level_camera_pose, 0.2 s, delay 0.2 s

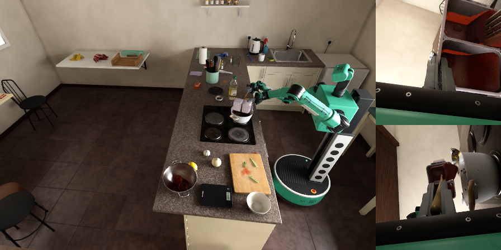R 581 1118 1808, -72 -6 -69, -3 100 -5, 8. L 511 1041 1511, -94 12 -33, 7 98 16, 3. Base. Camera 1305, -2 65 76, 100 3 0
R645779702428494431497600495008 L628760628406512467507598516003 B500500500

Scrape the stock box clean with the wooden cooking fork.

R645779702428494431497600495000 L628760628406512467507599516000
